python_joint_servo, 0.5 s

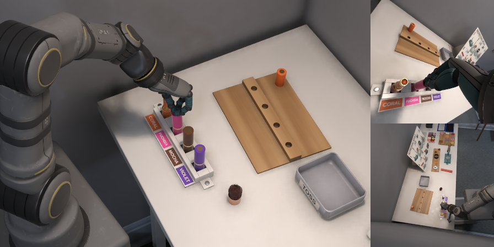R joints -28 7 0 129 -52 47 113, 410 76 94, 0 0 -100, 68 -74 0, 0, tips 12 34 105, 19 40 105, 5 41 105. Torso joints 502. Base. Camera -61 -569 1107, 36 48 -80, 80 -60 1
arm.servo_j([-0.491, 0.114, -0.002, 2.248, -0.907, 0.829, 1.972])
arm.gripper.move(0.000)
arm.move_thumb(0.012, 0.034, 0.105)
arm.move_index(0.019, 0.040, 0.105)
arm.move_middle(0.005, 0.041, 0.105)
torso.move(0.502)
base.move(0.000, 0.000, 0.000)

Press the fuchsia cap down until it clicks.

arm.servo_j([-0.490, 0.134, -0.003, 2.246, -0.916, 0.822, 1.983])
arm.move_thumb(0.014, 0.045, 0.101)
arm.move_index(0.019, 0.037, 0.104)
arm.move_middle(0.005, 0.037, 0.103)
torso.move(0.500)
